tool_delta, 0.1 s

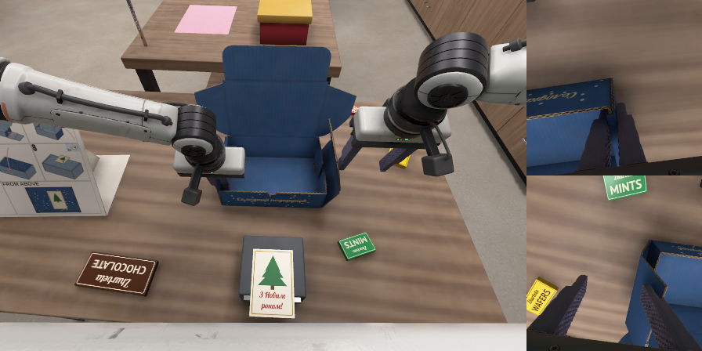R 209 406 315, 2 97 26, -100 0 5, 75. L -99 511 330, 1 97 26, -100 0 3, 9. Base. Head 0 55. Camera 548, 0 82 57, 100 0 0

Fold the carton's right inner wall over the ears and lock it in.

R501541503500500500501 L500500501500500500491 B500500500
